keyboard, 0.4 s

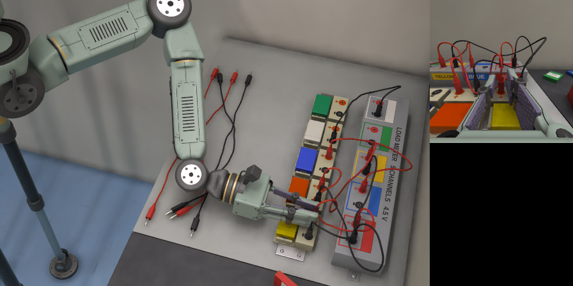R 182 1024 672, 95 8 -30, -30 0 -95, 21. Base. Camera 1084, -1 77 64, 100 1 0

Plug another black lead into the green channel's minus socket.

> a34 r28 w14 i1 e6 j1
